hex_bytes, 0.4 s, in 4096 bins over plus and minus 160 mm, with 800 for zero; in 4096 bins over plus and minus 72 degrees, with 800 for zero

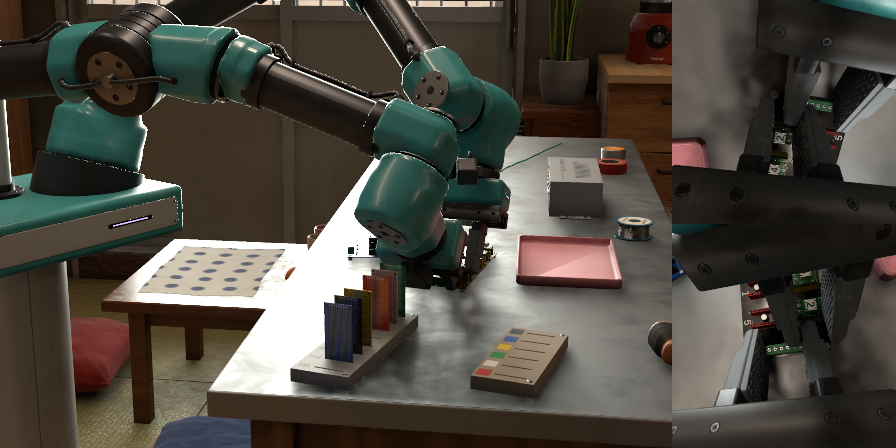R 121 401 1324, 28 63 72, 93 0 -36, 29. L 153 393 1339, -15 91 -39, -93 0 36, 19. Camera 426, 0 25 97, 100 1 0

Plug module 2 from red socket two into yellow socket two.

82D8017DC80080580391E8387FB78D8067F97FFAE8
